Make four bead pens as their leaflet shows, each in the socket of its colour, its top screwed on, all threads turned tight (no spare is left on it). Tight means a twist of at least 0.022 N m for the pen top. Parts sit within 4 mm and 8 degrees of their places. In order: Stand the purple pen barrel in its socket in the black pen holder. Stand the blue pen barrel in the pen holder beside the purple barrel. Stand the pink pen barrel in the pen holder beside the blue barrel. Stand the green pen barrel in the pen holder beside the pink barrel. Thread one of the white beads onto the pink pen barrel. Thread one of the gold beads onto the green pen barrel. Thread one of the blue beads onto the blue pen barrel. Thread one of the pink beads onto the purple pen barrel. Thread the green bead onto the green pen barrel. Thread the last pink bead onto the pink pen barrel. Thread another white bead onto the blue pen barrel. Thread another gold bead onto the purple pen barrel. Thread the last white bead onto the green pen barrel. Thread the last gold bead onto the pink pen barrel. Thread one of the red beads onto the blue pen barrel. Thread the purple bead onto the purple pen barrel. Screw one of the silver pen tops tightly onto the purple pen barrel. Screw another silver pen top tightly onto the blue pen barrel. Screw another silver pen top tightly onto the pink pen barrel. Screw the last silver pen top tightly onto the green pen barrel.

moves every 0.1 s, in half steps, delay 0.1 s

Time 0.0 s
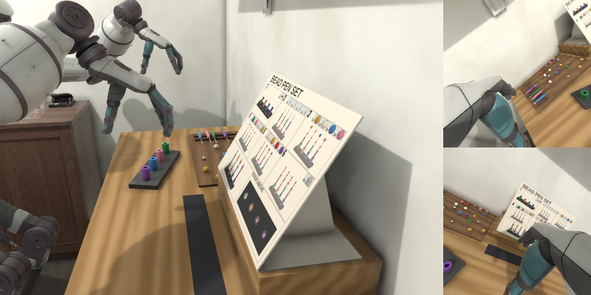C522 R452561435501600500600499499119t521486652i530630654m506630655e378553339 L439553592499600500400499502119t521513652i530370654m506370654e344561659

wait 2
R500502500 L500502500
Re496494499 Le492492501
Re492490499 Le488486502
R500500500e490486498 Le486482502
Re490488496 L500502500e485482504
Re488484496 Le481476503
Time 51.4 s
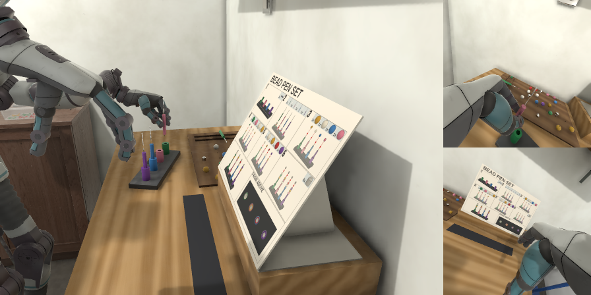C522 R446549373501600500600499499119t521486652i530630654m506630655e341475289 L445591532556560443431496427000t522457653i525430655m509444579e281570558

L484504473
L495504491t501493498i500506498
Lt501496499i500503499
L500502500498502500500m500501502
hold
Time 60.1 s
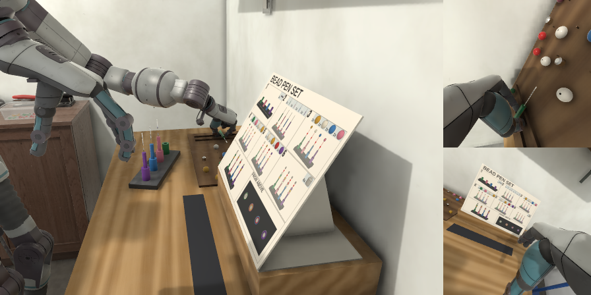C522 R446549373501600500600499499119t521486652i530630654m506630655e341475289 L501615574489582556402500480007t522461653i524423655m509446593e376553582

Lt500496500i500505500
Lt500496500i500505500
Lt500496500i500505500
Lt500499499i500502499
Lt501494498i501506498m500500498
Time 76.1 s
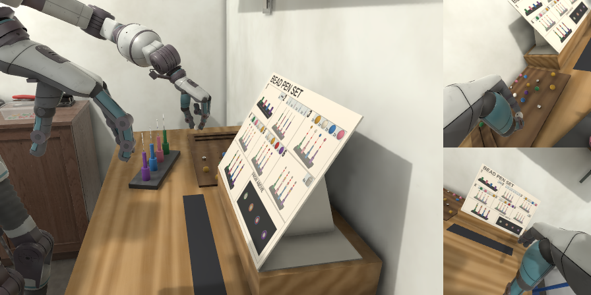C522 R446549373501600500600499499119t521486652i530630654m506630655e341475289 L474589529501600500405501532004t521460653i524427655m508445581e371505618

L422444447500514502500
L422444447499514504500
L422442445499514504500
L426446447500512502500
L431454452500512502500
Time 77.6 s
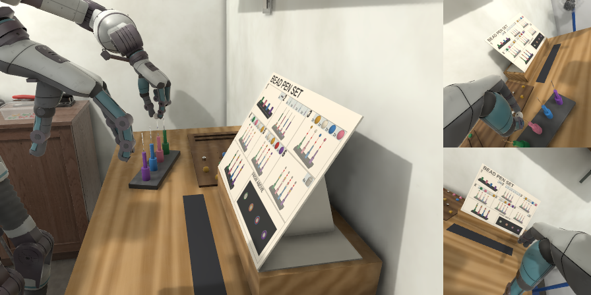C522 R446549373501600500600499499119t521486652i530630654m506630655e341475289 L447575510500600500412500547004t521461653i524427655m508445581e366501622

L500508502
L500502500
hold
hold
L500520500
L500538500e503510494
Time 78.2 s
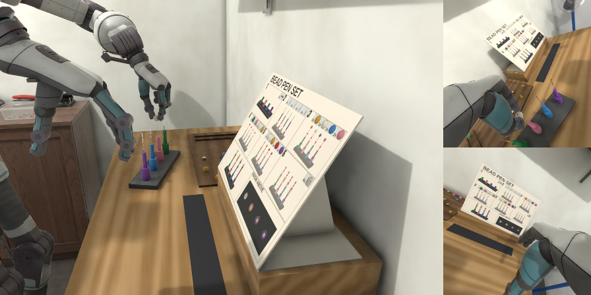C522 R446549373501600500600499499119t521486652i530630654m506630655e341475289 L447576511500600500412500547004t522461653i524427655m508445581e366502621

L500548500e505514495
L502546500
L500546500
L502534500
L500520502
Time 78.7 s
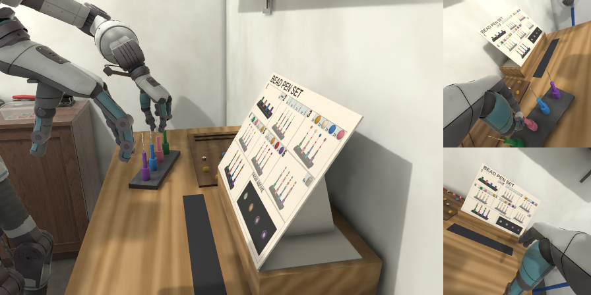C522 R446549373501600500600499499119t521486652i530630654m506630655e341475289 L448588510499600500412500547004t522461653i524427655m508445581e367506620

L498510500
hold
hold
Lt501495499i500504499
Lt500498500i500501500
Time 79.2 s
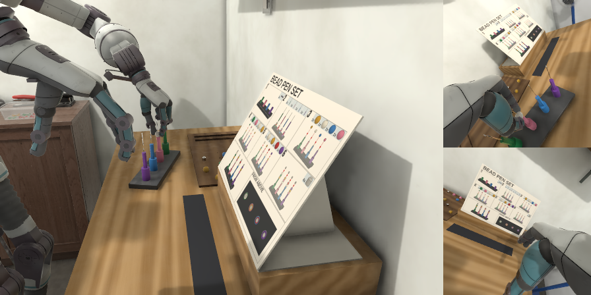C522 R446549373501600500600499499119t521486652i530630654m506630655e341475289 L447590511500600500412500547004t522461653i524427655m508445581e367507620

Lt500501500i500499500
L500500500500498500500
Lt500501500i500499500
L500500500500500500500t500501500i500499500
Lt501503500i500497500
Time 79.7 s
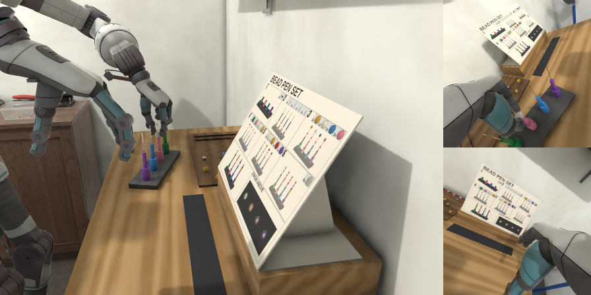C522 R446549373501600500600499499119t521486652i530630654m506630655e341475289 L447590511500600500411500547007t521462654i524425655m508445581e367507620

Lt500506500i499493500m500500503
Lt500506500i499491500m500502505
Lm500502506
Lt500501500m500501505
L500494500m500501504
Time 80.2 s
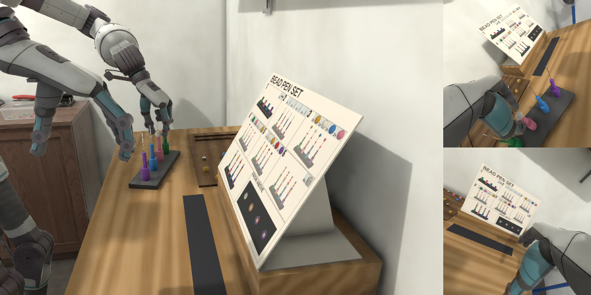C522 R446549373501600500600499499119t521486652i530630654m506630655e341475289 L447590511500600500412500547017t521469654i523416655m508447588e367507620

L500468500m500500503
L500438500m500500503
L500414500m500499502
L503410494m500499502
L527430474500496502500e536490488
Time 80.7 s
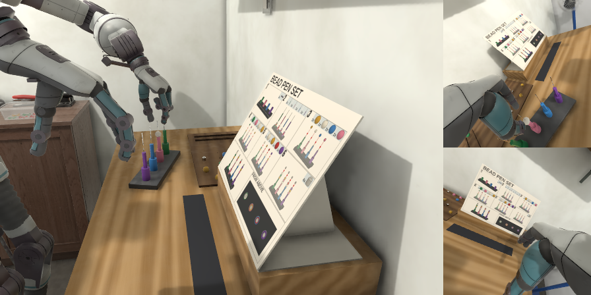C522 R446549373501600500600499499119t521486652i530630654m506630655e341475289 L448574510500600500412500547017t521468654i523415655m509447592e367501622

L551464452500490502500m500499501e567520464
L571514449500486500500
L578556460500484500500
L578578472500484500500
L577580476500486498500
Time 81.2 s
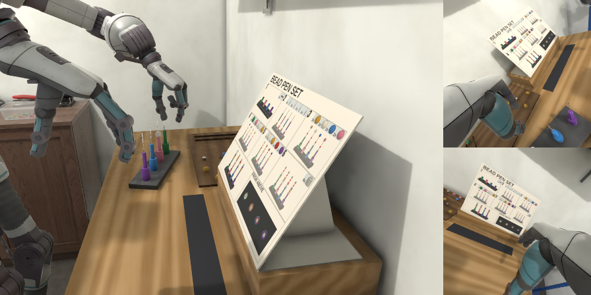C522 R446549372500600500600500499119t521486652i530630654m506630655e341475289 L465579500499600499407499536018t521468654i523415655m509446593e382512610

L575580478500486498500
L575582476500484498500e542554440
L577584476500484498500e541550438
L573582478501486496500e536550439
L549576486501490496500e520544453
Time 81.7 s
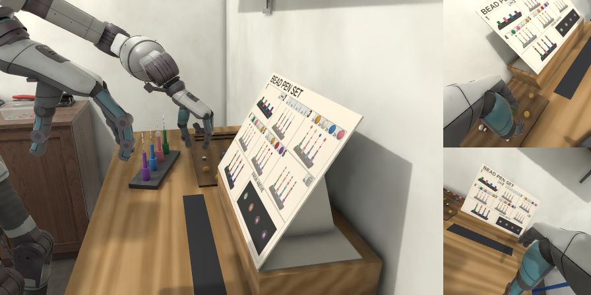C522 R446549373501600500600499499119t521486652i530630654m506630655e341475289 L484600493498600499403499524018t521468654i523415655m509446593e394525594

L523566494500494498500
L508536499
L502514500
L500502502
hold
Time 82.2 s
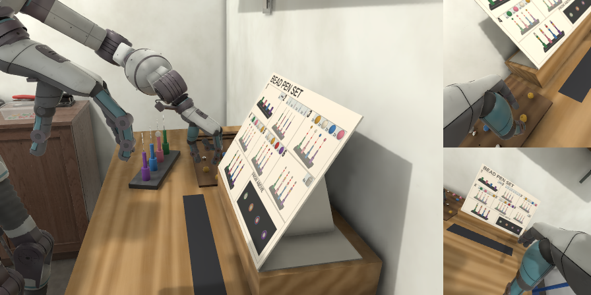C522 R446549373501600500600499499119t521486652i530630654m506630655e341475289 L488608493499600499402499521018t521468654i523415655m509446593e394530590

hold
hold
L502514500
L502528500502500498500
L500534498
